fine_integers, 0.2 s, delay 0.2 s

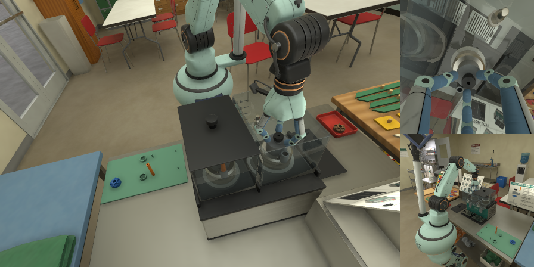R 541 94 1011, 0 0 -100, 5 100 0, 40, tips 0 -28 146, 24 14 147, -24 14 147. Base. Camera 868 -132 1418, -71 5 -70, 21 97 -15
54097,9388,101135,-850,-31400,14,3959,0,-2768,14613,2425,1350,14669,-2436,1369,14674,0,0,0

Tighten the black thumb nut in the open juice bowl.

54081,9387,101149,13764,-28211,101,3976,0,-2748,14608,2435,1355,14663,-2428,1393,14642,-19,1,-2
